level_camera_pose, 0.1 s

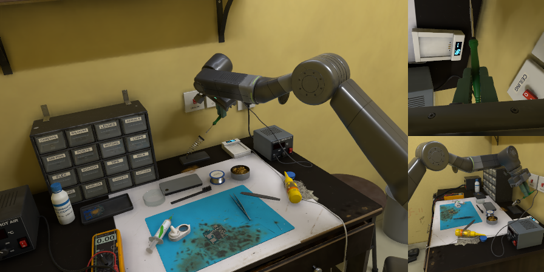R 33 400 1081, 3 86 50, -62 -38 68, 10. Camera 569, -4 41 91, 100 9 0
R508600520503586550438462568010

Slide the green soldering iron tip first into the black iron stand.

R504604519503586551438462568000
